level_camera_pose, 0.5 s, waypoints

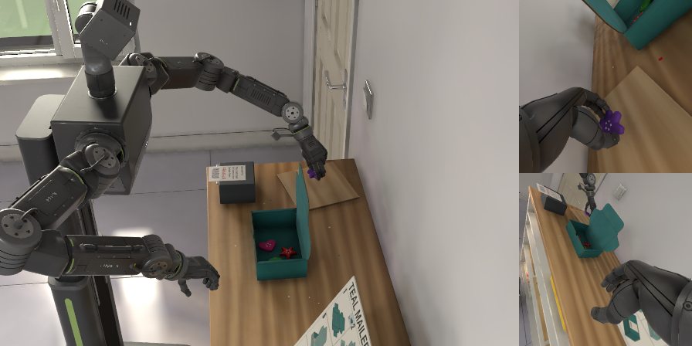R -165 1180 1129, 4 100 3, 79 -5 61, 36, tips 13 15 104, 17 64 105, 4 63 105, -11 64 102, -23 66 92. L 148 1337 1766, 18 98 11, -49 -1 87, 36, tips 13 -17 104, 20 -69 105, 5 -62 105, -8 -34 48, -18 -34 43. Base. Camera 1397, -1 60 80, 100 2 0
R459795532504600503579495561036t500500500i500500500m500500500r500500500l500500500 L537834691518598511451499587036t500500500i500500500m500500500r500500500l500500500 B500500500

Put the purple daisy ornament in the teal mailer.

R459795532504600503579495561037t500499501i500499499m500499499r500499500 L511828669518598510451500587021t501485496i499507499m500508498r500498500 B500501500
